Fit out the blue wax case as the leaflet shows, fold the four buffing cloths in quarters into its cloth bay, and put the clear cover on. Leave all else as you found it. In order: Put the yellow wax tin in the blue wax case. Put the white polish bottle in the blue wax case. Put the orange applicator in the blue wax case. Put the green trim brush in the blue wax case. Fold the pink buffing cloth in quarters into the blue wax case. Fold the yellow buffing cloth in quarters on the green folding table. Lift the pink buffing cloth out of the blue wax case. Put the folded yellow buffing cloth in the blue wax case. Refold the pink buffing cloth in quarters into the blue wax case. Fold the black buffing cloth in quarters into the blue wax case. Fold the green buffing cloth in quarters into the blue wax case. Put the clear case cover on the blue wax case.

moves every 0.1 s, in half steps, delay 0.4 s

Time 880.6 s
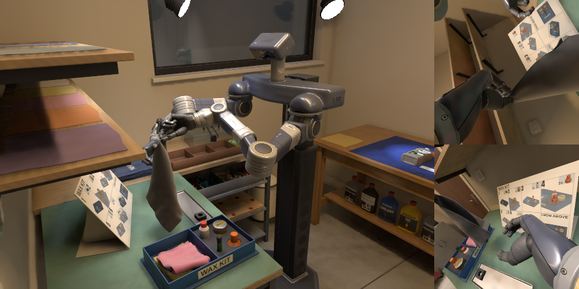C521 R426640572554542427420500440040t515519624i524574625m506574625r490540566l478539559e462580580 L448594518439526425578500437000t516460626i524448626m507451627r490457556l478459551e535598474

hold
hold
hold
hold
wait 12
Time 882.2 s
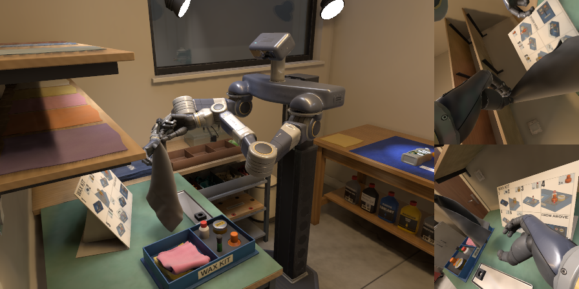C521 R426640572554542427420500440040t515519624i524574625m506574625r490540566l478539559e462580580 L448594518439526425578500437000t516460626i524448626m507451627r490457556l478459551e535598474

hold
hold
hold
hold
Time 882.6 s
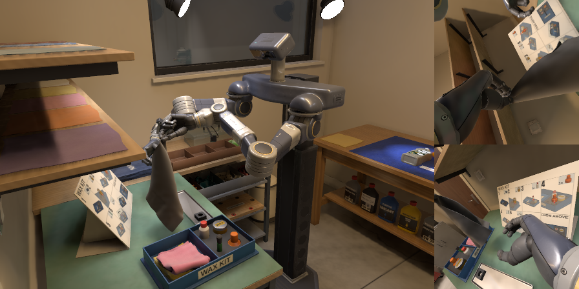C521 R426640572554542427420500440040t515519624i524574625m506574625r490540566l478539559e462580580 L448594518439526425578500437000t516460626i524448626m507451627r490457556l478459551e535598474

hold
hold
hold
hold
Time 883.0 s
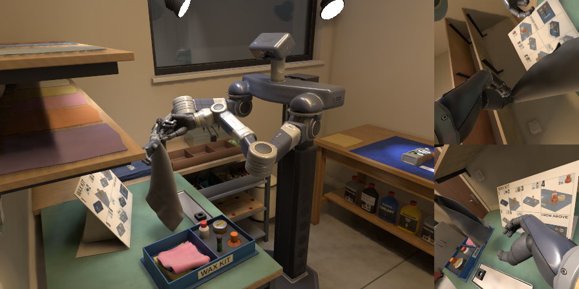C521 R426640572554542427420500440040t515519624i524574625m506574625r490540566l478539559e462580580 L448594518439526425578500437000t516460626i524448626m507451627r490457556l478459551e535598474

hold
hold
hold
hold
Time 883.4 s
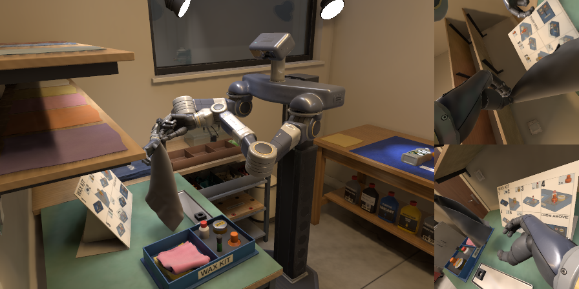C521 R426640572554542427420500440040t515519624i524574625m506574625r490540566l478539559e462580580 L448594518439526425578500437000t516460626i524448626m507451627r490457556l478459551e535598474

hold
hold
hold
hold
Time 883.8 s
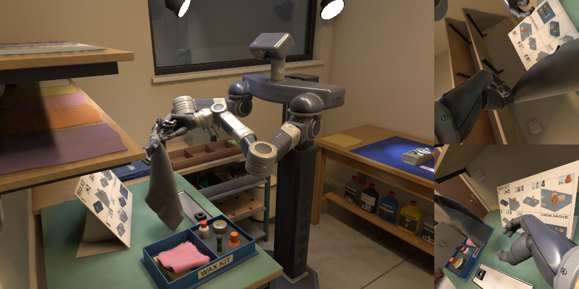C521 R426640572554542427420500440040t515519624i524574625m506574625r490540566l478539559e462580580 L448594518439526425578500437000t516460626i524448626m507451627r490457556l478459551e535598474

hold
hold
hold
hold
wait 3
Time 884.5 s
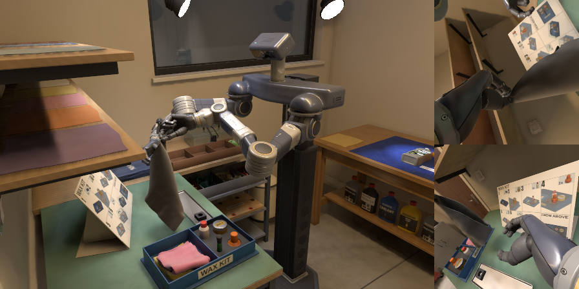C521 R426640572554542427420500440040t515519624i524574625m506574625r490540566l478539559e462580580 L448594518439526425578500437000t516460626i524448626m507451627r490457556l478459551e535598474

hold
hold
hold
hold
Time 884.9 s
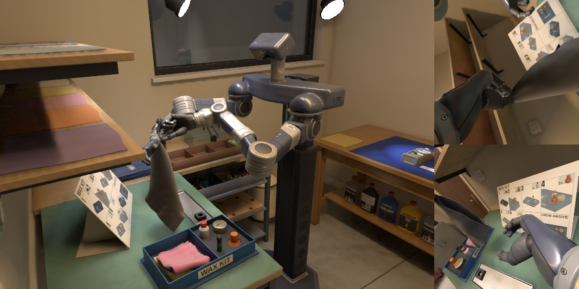C521 R426640572554542427420500440040t515519624i524574625m506574625r490540566l478539559e462580580 L448594518439526425578500437000t516460626i524448626m507451627r490457556l478459551e535598474

hold
hold
hold
hold
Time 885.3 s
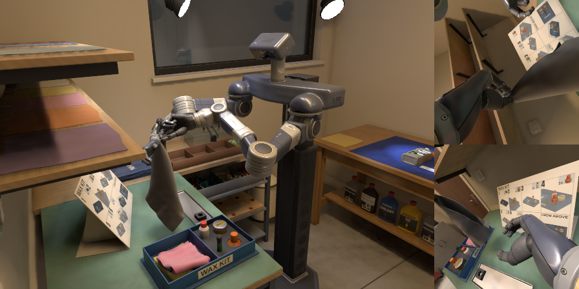C521 R426640572554542427420500440040t515519624i524574625m506574625r490540566l478539559e462580580 L448594518439526425578500437000t516460626i524448626m507451627r490457556l478459551e535598474

hold
hold
hold
hold
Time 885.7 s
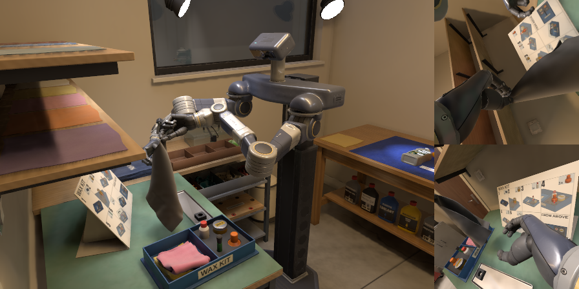C521 R426640572554542427420500440040t515519624i524574625m506574625r490540566l478539559e462580580 L448594518439526425578500437000t516460626i524448626m507451627r490457556l478459551e535598474

hold
hold
hold
hold
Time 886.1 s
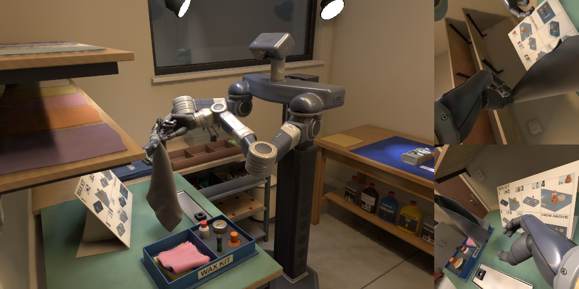C521 R426640572554542427420500440040t515519624i524574625m506574625r490540566l478539559e462580580 L448594518439526425578500437000t516460626i524448626m507451627r490457556l478459551e535598474

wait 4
L502500498502502502500
L502502498504506503500
L502504498505510503500e522508484
L503504496507512504500
L503504496507514504500
L502502498507514504500
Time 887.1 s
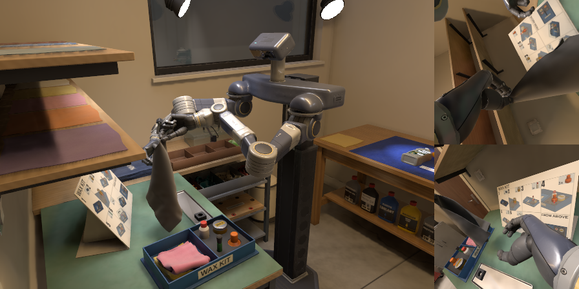C521 R426640572554542427420500440040t515519624i524574625m506574625r490540566l478539559e462580580 L448594518438526426577502436000t516460626i524448626m507451627r490457556l478459551e536599474

L500502498507514504500
L501504496508514502500
L500504498508514502500
L502504498507514504500
